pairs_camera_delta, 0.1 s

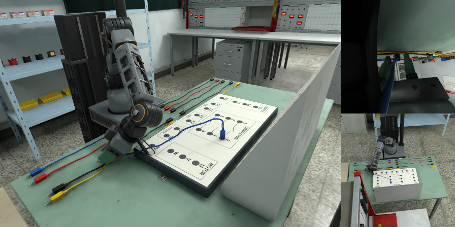R -196 127 656, -68 65 33, 2 46 -89, 28. Base. Camera 431, -5 -89 -46

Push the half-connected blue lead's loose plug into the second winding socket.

position x=+0 y=+0 z=+0 grip=-28 | base forward=+0 left=+0 turn_left=+0.0
